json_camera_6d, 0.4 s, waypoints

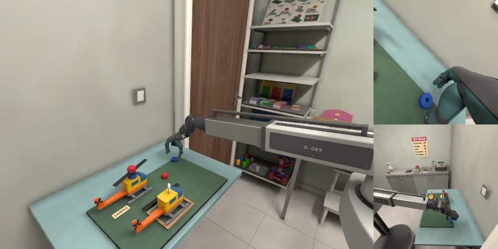R -72 156 1072, -1 93 37, -87 -19 45, 62, tips 15 9 122, 24 85 123, 6 86 123, -9 31 78, -18 32 70. Base. Camera 613, 2 -93 -37
{"arm": {"position": [-0.072, 0.156, 1.072], "rotation": [-0.487, 0.318, -0.813, -0.873, -0.189, 0.449], "gripper": 0.062, "thumb": [0.015, 0.009, 0.122], "index": [0.024, 0.085, 0.123], "middle": [0.006, 0.086, 0.123], "ring": [-0.009, 0.031, 0.078], "little": [-0.018, 0.032, 0.070]}, "base": [0.000, 0.000, 0.000]}

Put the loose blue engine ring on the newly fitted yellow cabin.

{"arm": {"position": [-0.073, 0.160, 1.072], "rotation": [-0.488, 0.319, -0.813, -0.873, -0.191, 0.449], "gripper": 0.055, "thumb": [0.015, 0.013, 0.122], "index": [0.024, 0.081, 0.123], "middle": [0.006, 0.082, 0.123], "ring": [-0.008, 0.031, 0.077], "little": [-0.018, 0.032, 0.071]}, "base": [-0.001, 0.000, 0.000]}
